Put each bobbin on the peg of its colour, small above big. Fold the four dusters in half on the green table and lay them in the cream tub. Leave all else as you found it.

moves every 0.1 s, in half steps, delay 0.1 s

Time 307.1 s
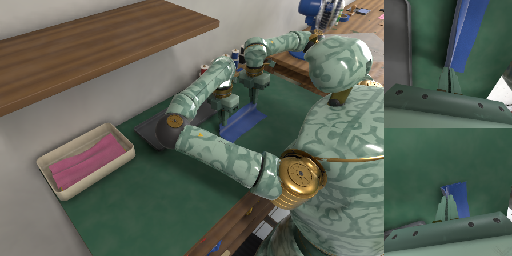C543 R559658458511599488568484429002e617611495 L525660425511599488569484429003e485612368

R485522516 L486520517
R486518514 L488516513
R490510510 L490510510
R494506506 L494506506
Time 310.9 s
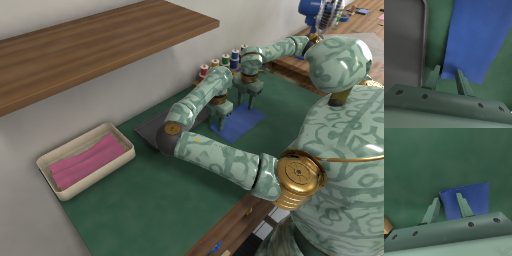C543 R553667464502600498569497428041e617615496 L519669431502600498569497428038e484619368

hold
R501498499
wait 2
L501500499
R501500499 L501502499
R501502499 L501504499
R501504499
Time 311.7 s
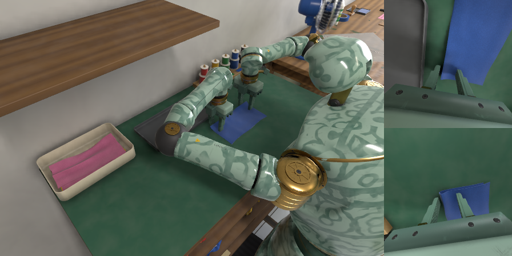C543 R554667464502600498569497428041e617615496 L519669431502600498569498428038e484619368

R501504499 L501502499
R501504499 L501504499
hold
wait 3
R504504496501500501495 L504502496500500500495
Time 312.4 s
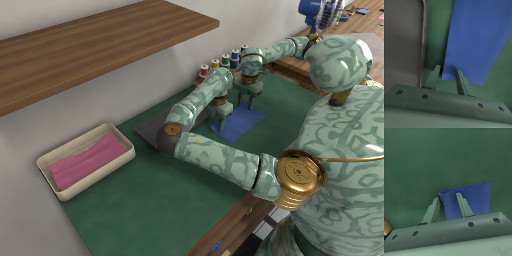C543 R554668464502600498569497428040e617616496 L519670431502600498569497428038e484620368

R507504493 L507502493
R506504494500500500495 L506502494501500501496
hold
R501504499500500500497
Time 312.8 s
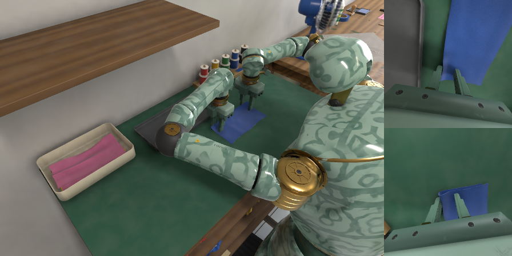C543 R554668463502600498569497428031e617616496 L520670430502600499569498428029e484619368

hold
hold
hold
R503504497500500500495 L504502496500500500495
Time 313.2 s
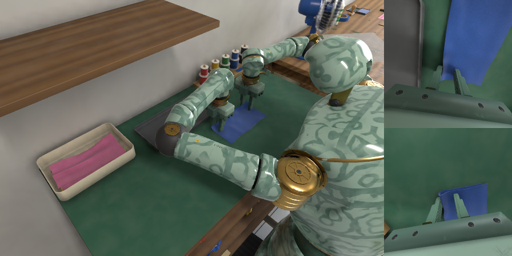C543 R555668463502600498569497428029e617616496 L520670430502600499569498428029e484619368

R506504494 L507502493
R506504494500500500495 L504502493500500500495
hold
hold
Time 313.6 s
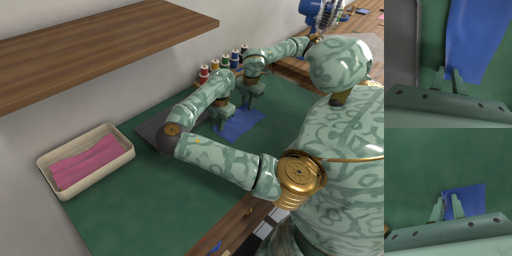C543 R555668462502600498569497428019e617616496 L521670429502600499569498428020e484619367

R504504498
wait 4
R504502496500500500497 L503500497500500500497
R506500494 L504498496
R504498496500500500497 L504498496500500500497
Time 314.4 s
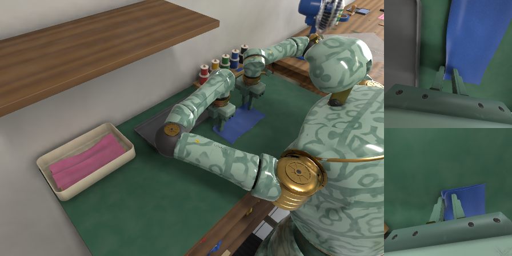C543 R555668462502600498569497428017e618616496 L521669429502600499569498428018e483619367

L503498497
R501500499500500500497 L501498499500500500497
hold
R503500500500500500497 L501500499500500500497
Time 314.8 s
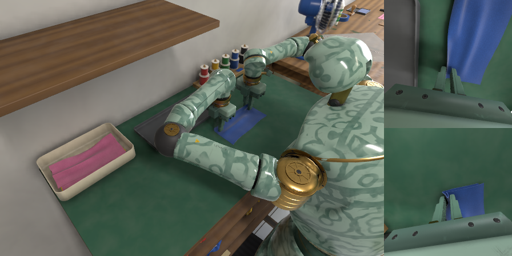C543 R556668462502600498569497428011e618616496 L521669428502600499569498428012e483619367

hold
R501500499500500500497 L501500499500500500497
hold
hold
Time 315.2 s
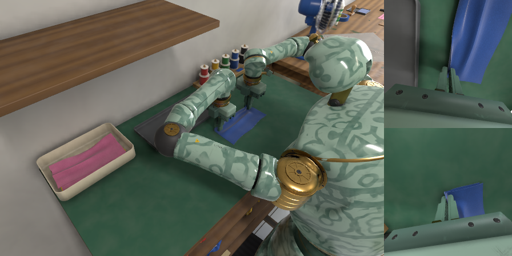C543 R556667462502600498569498428003e618616496 L521669428502600499569498428006e483618367

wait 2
R501500499 L503502500500500500507
R501496499 L503498500
R501492499501500501500 L503494497501500501500
R503486497504500504500 L503488497503500503500
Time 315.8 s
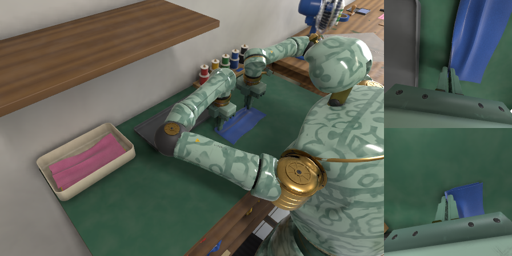C543 R556667461502600498569498428003e618615496 L521668428501600499570498428005e484618367

R503480497506500506500 L503482497504500504500
R503476497506500506500 L504476496506500506507
R503470497506500506500 L504472496507500507500
R504466496507500507500 L504466496507500507500
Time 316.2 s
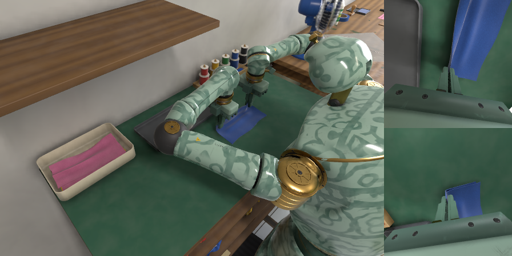C543 R556663461498600502569503428003e619613496 L522665428498600502570503428003e484616366

R504462496509500508500 L504462496507500507500
R503460497509500508500 L503460497507500510500
R501458499510500510500 L501460499509500511500
R500458500512500511500 L501460499510500510500
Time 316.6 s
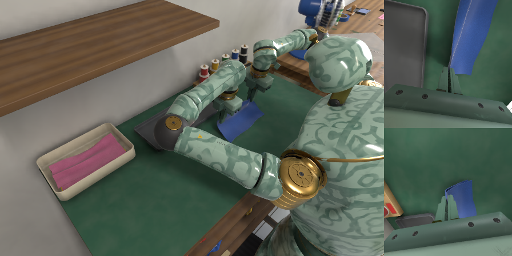C543 R557655460492599508569511428003e620608495 L522657427492599508569512429003e484610365

R500458500512500511500 L500460500512500511500
R499458501513500512500 L500458500513500512500
R497458503513500512500 L500458503514500514500
R497458503513500512500 L499458501513500512500
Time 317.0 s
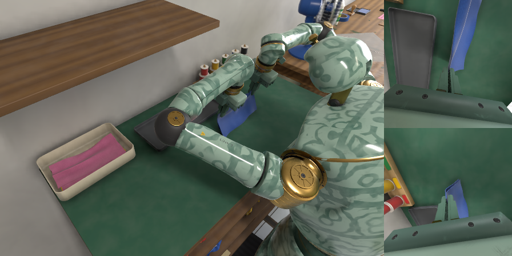C543 R557647461484597517567524430003e622602494 L522648428484597517568523430003e486603363

R497458503513500512500 L497460503513500512500
R497460503512500511500 L497462503512500511500
R499466501510500510500 L499466501510500510500
R499472501509500508500 L499472501509500508500
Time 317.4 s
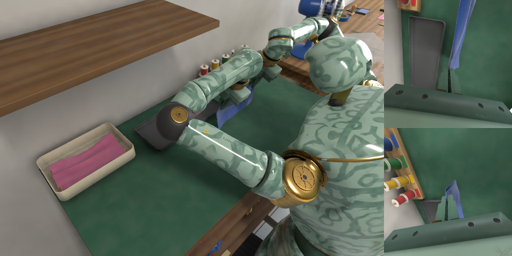C543 R556638461476594525565535432003e624597492 L522640428476594525565535433003e487598361

R499478501507500507500 L499478501507500507500
R499482501506500506500 L500482500506500506500
R500486500 L500488500e503498503
R500490500503500503500 L500492500501500501500e500502503
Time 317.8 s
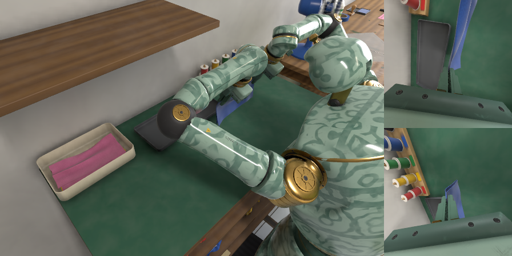C543 R555634462471591530563541434003e625594491 L521636429471591529563541434003e488595360

hold
L501498499501500501500
hold
hold
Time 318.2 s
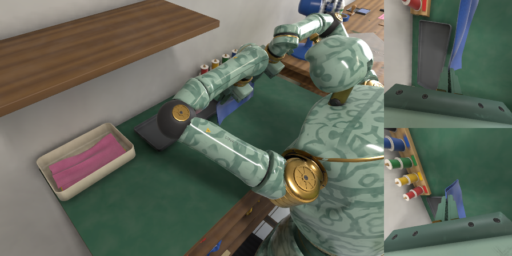C543 R555633462471591530563542435003e626593491 L521635429471591530563542435003e488595360

hold
hold
hold
hold
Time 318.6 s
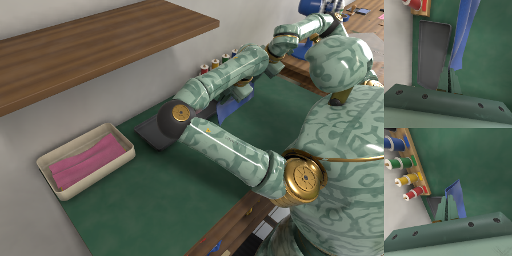C543 R555633462471591530563542435003e626593491 L521635429471591530563542435003e488595360

hold
hold
B500502500
B500508500
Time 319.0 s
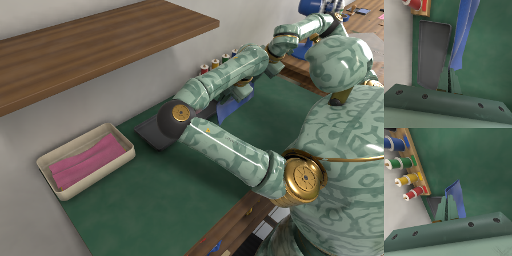C543 R555633462471591530563542435003e626593491 L521635429471591530563542435003e488595360

B500517500
B500525500
B500533501
B500541501
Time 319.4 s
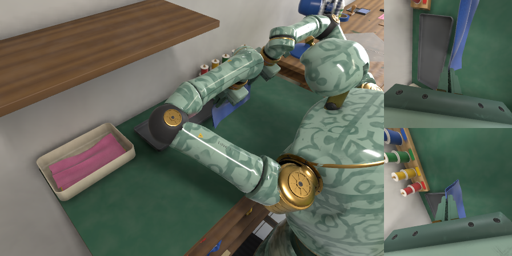C543 R550633457471591530563542435003e621593487 L516635424471591530563542435003e484595356

B500548500
B500555500
B500560501
B500565501
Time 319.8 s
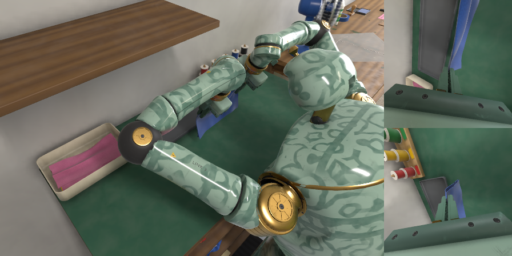C543 R535633442471591530563542435003e607593474 L501635409471591530563542435003e470595342

B500567501
B500571500
B500573500
B500574501
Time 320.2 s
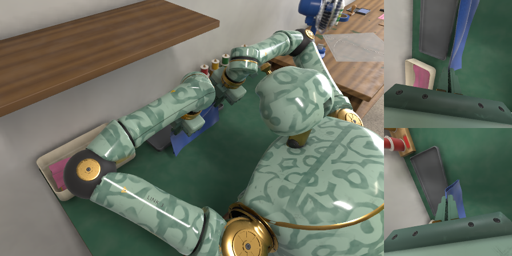C543 R514633422471591530563542435003e587593454 L480635389471591530563542435003e450595323

B500574501
B500572501
B501570500
B501567501
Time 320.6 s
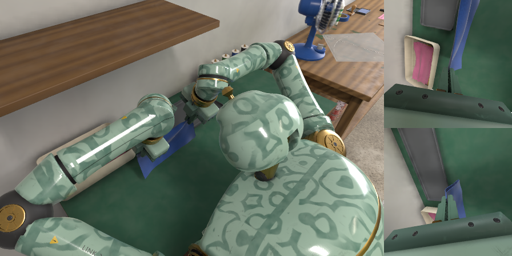C543 R492633401471591530563542435003e565593433 L458635367471591530564542435003e428595301

B500563501
B500558501
B500552500
B500546500
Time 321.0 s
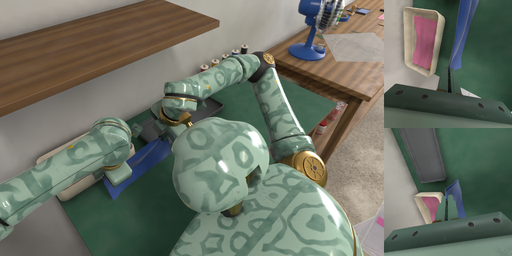C543 R473633383471591530563542435003e545593414 L439635349471591530564542435003e409595282

B500538500
B500530501
B500522501
B500514500
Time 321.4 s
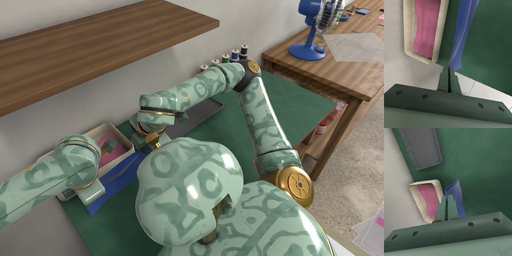C543 R462633372471591530563542435003e533593403 L428635339471591530564542435003e397595271

hold
hold
B500500500
hold
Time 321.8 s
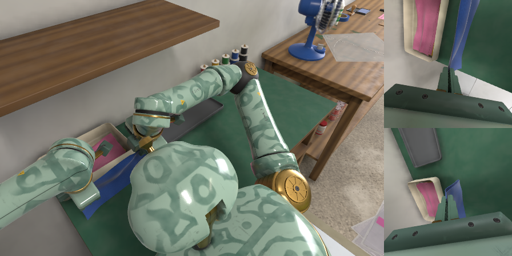C543 R461633371470591530563542435003e531593400 L427635338471591530564542435003e394595268

hold
hold
hold
hold
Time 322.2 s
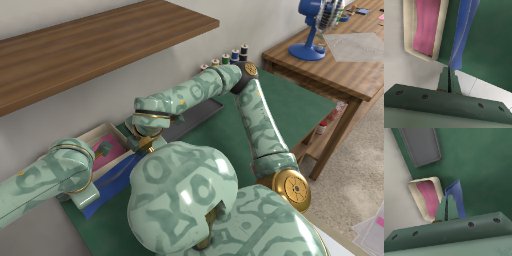C543 R461633371470591530563542435003e531593400 L427635337471591530564542435003e394595268

hold
hold
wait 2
R499498501 L499498501
R497500503 L496498504
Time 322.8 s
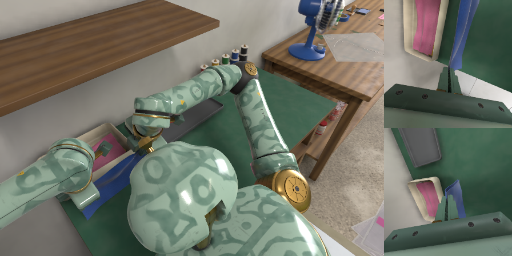C543 R461633371471591530563542435003e531593400 L427635337471591530564542435003e394595268

R493500507 L492500509
R487500513501500501500 L489502511501500501500
R480500517 L482500516
R478502520503500503500 L478500520503500503500
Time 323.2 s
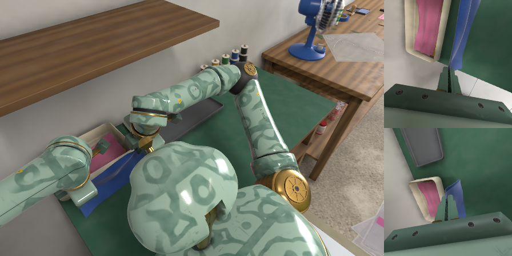C543 R458634373470590530563543435003e530594400 L425636339470591530564542436003e394596269

R475502523 L473500524
R472504526503500503500 L472500529503500503500
R471504527 L472502529503502503500
R472504526503500503500 L472502529
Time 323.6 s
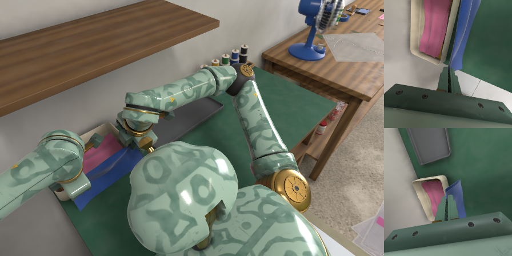C543 R453634378469590532563544436003e529595401 L419636345469590531563544436003e393599270

R473502527 L472502529503500503500
R473502527503500503500 L472502529503500503500
R472504529 L471504527503500503500
R472508526 L471506527
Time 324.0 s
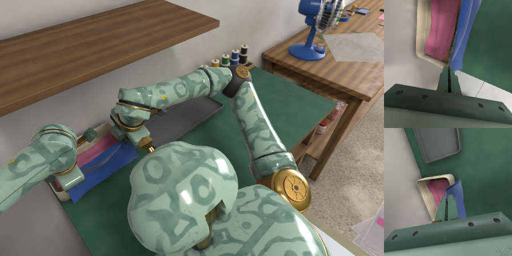C543 R447635384468589533562546436003e527596401 L413637351468589532562545436003e393603273

R473510524500500500500 L473508527501500499500
R473512524497500497500 L475510526499500496500
R476514524496500496500 L476514524496500496500
R478516523494500494500 L476516524494500494500
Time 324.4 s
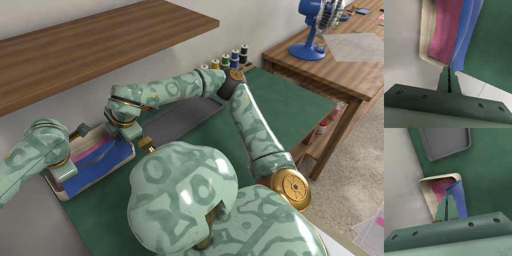C543 R441638389469590532563544436003e523598400 L407639356469590531563544436003e392607276

R478518523494500494500 L479518524494500494500
R478518523494500494500 L479518524494500494500e505524524
R478518523494500494500 L478518523494500494500
R479518521494500494500 L478518523494500494500
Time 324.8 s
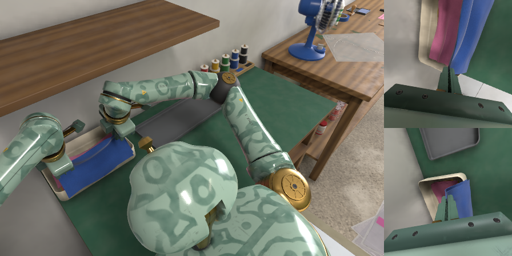C543 R436642395473592528564538434003e519601400 L402644361474593527565538434003e393611280

R479518521494500494500 L478518523494500494500
R479520521493500493500 L478518523491500492500
R479522521490500490500 L479520521490500490500
R480522520489500489500 L480522520489500489500
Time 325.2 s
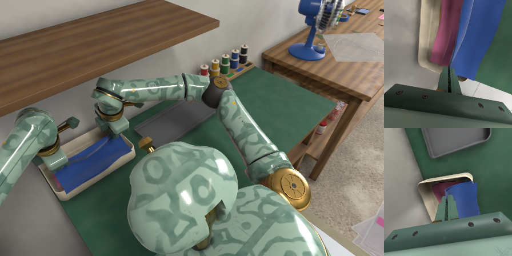C543 R432646399479595522566531432003e514603398 L397648366479595521567530432003e395614285

R482520519489500489500 L480520520489500489500
R482520519489500489500 L480520523489500489500
R480522520489500489500 L480522523490500490500
R480522520491500492500 L480524520493500493500
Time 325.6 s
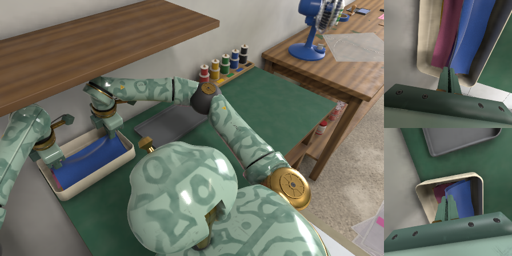C543 R427651404487598514569519430003e507606395 L393653371488598513569517429003e399616293

R482522516494500494500 L482522519496500496500
R485520516496500496500 L483518517497500497500
R487516513 L485514516497500497500
R490512510499500499500 L489512511
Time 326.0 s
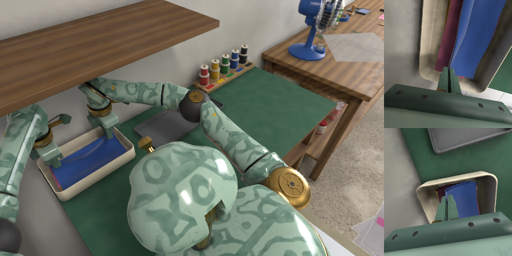C543 R424656407492599508569512429003e499609390 L389658375492599509569512429003e404618299

R493506507499500499500 L494508509
R496502504 L496504504500500500500
R499500501 L499500501
hold
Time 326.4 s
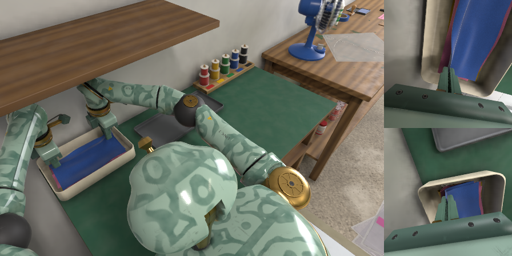C543 R422658409492599507570510429003e496611387 L387660376493599508569511429003e407619302

hold
hold
R499496501500500500540 L500496500500500500540
R496494504500500500540 L499494501500500500540
R497496503500500500531 L499494501500500500540
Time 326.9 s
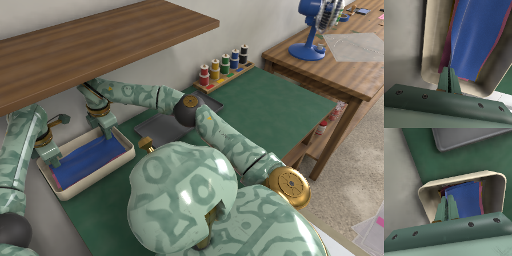C543 R422658409492599507569511429017e495611387 L387660376493599508569511429005e407619303

L500496500500500500512
hold
hold
hold
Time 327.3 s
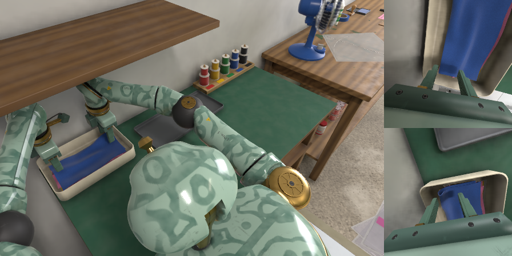C543 R421657410492599507570511429048e494611386 L387659377493599508569511429048e408619303

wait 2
R500492500500500500512 L501494499500500500512
R500486500 L501486499
R501474499501500501500 L501474499
R503462497 L503462497500500503500
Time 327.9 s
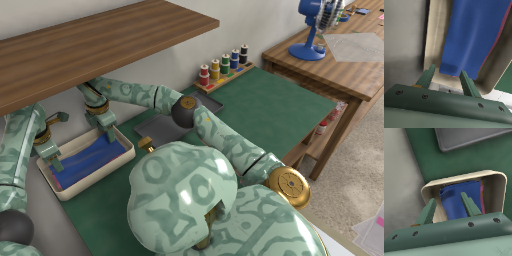C543 R421656410493599507569510429060e494610385 L387658377493599508569510429060e408618304

R508450491501500501500 L508452491
R517448483503500503500 L517448483503500503500
R529460473504500504500 L526458470504500504500
R541474464506500506500 L536472457506500506500
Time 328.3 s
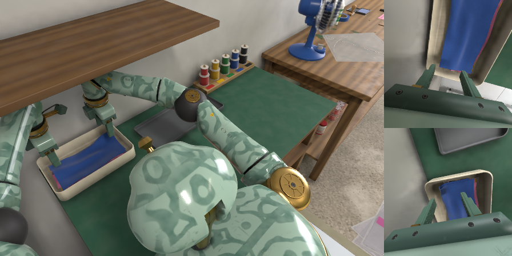C543 R423646408491599509569513429060e496605386 L389648375491599509569513429060e408614302

R545486457506500506500 L543488450506500506500
R548488454504500504500 L545492449504500504500
R548492454504500504500 L545494449503500503500
R549492456504500504500e547498526 L545494449503500503500
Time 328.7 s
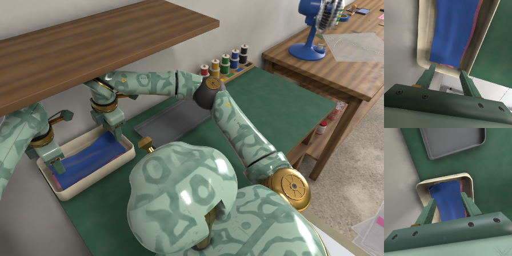C543 R433643399487598514569519430060e509601394 L397645365486598513568519430060e399612290

R548492457504500504500 L545494449504500504500
R548492457503500503500 L545492449504500504500
R549492456504500504500 L545492449504500504500
R549492456503500506500 L542492449504500504500
